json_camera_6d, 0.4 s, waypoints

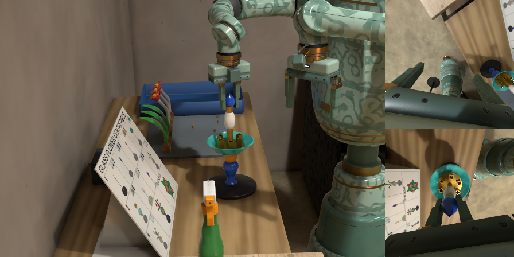R 105 -69 1729, 4 93 36, 94 -16 31, 30. L 277 -49 1411, 5 93 37, -71 -23 66, 110. Base. Camera 847, -4 -93 -37
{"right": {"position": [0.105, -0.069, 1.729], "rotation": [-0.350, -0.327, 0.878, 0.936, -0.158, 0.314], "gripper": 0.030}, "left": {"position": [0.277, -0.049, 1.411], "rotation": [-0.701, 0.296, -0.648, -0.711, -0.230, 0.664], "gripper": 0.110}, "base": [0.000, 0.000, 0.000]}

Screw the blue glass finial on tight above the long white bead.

{"right": {"position": [0.104, -0.070, 1.730], "rotation": [0.561, -0.327, 0.760, 0.827, 0.179, -0.533], "gripper": 0.022}, "left": {"position": [0.277, -0.049, 1.411], "rotation": [-0.701, 0.296, -0.649, -0.711, -0.230, 0.664], "gripper": 0.110}, "base": [0.000, 0.000, 0.000]}
